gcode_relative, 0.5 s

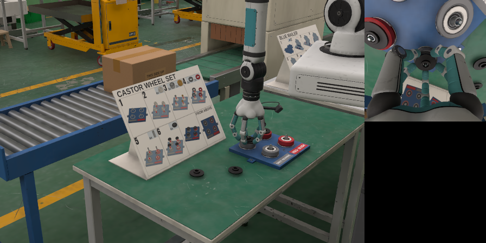R 366 -160 51, 0 0 -100, 62 79 0, 47, tips 0 -30 147, 30 -9 147, 20 26 147, -18 26 147, -29 -9 147. Base. Camera -46 1240 722, 40 -83 -39, -90 -44 1

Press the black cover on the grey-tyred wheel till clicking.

G91 G1 X0.0 Y0.2 Z2.1 A0.0 B0.0 C0.0 S52.8
M100 (thumb) 0.0 -3.8 0.1
M100 (index) 1.9 -1.1 -0.3
M100 (middle) 0.9 1.3 0.3
M100 (ring) -1.3 1.4 0.0
M100 (little) -3.0 -1.2 0.2
